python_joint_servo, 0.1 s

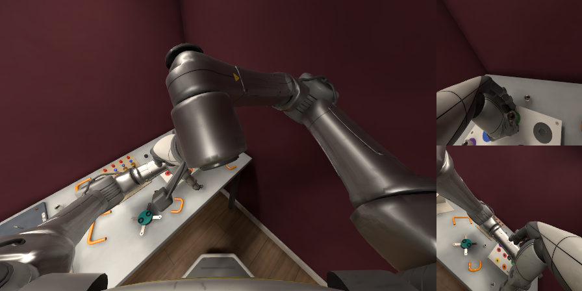R joints 86 21 -50 131 -117 98 -114, 336 105 1135, 7 1 -100, 62 78 5, 104, tips 9 -10 133, 25 112 135, 7 113 135, -11 113 131. L joints 39 30 -52 96 19 -67 70, 698 84 847, 3 -23 -97, -100 -4 -2, 26, tips 15 -28 134, 26 -69 136, 6 -71 136, -11 -46 62. Torso joints 760. Base. Camera 136 1 1458, 68 -1 -73, -1 -100 0
right.servo_j([1.502, 0.363, -0.870, 2.284, -2.034, 1.715, -1.994])
right.gripper.move(0.104)
right.move_thumb(0.009, -0.010, 0.133)
right.move_index(0.025, 0.112, 0.135)
right.move_middle(0.007, 0.113, 0.135)
right.move_ring(-0.011, 0.113, 0.131)
left.servo_j([0.682, 0.520, -0.903, 1.674, 0.336, -1.164, 1.224])
left.gripper.move(0.026)
left.move_thumb(0.015, -0.028, 0.134)
left.move_index(0.026, -0.069, 0.136)
left.move_middle(0.006, -0.071, 0.136)
left.move_ring(-0.011, -0.046, 0.062)
torso.move(0.760)
base.move(0.000, 0.000, 0.000)

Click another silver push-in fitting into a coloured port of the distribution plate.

right.servo_j([1.501, 0.364, -0.870, 2.285, -2.034, 1.714, -1.994])
left.servo_j([0.725, 0.512, -0.935, 1.670, 0.331, -1.241, 1.201])
left.gripper.move(0.030)
left.move_index(0.026, -0.072, 0.136)
left.move_middle(0.006, -0.074, 0.136)
left.move_ring(-0.011, -0.043, 0.069)
